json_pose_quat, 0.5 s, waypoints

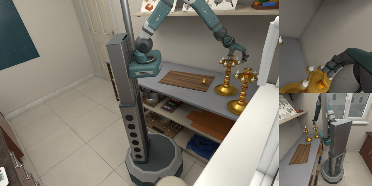R 635 61 361, 4 4 -100, 100 3 4, 53, tips 15 14 125, 21 82 126, 4 82 125. Base. Camera 244 -1036 865, -21 82 -53, 98 15 -15
{"arm": {"position": [0.635, 0.061, 0.361], "rotation": [0.002, 0.696, 0.717, 0.028], "gripper": 0.053, "thumb": [0.015, 0.014, 0.125], "index": [0.021, 0.082, 0.126], "middle": [0.004, 0.082, 0.125]}, "base": [0.000, 0.000, 0.000]}

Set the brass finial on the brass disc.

{"arm": {"position": [0.543, 0.142, 0.347], "rotation": [-0.005, 0.632, 0.774, 0.022], "gripper": 0.047, "thumb": [0.015, 0.015, 0.125], "index": [0.021, 0.077, 0.125], "middle": [0.004, 0.078, 0.125]}}
